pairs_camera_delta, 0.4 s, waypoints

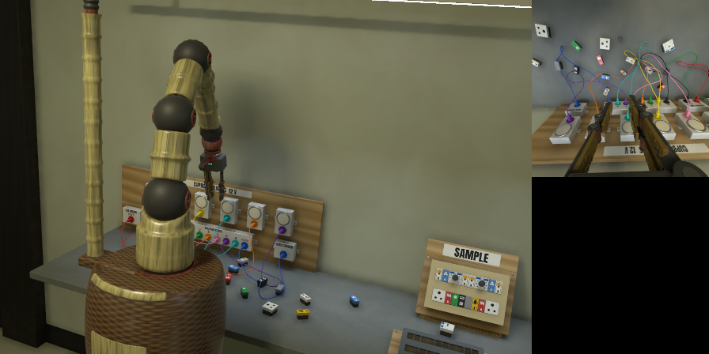R -198 70 1986, 2 87 49, -93 -16 32, 33. Base. Camera 968, 8 -96 -27

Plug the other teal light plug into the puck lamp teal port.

position x=-8 y=+2 z=-104 rotation rx=-0.8 ry=+0.4 rz=+0.2
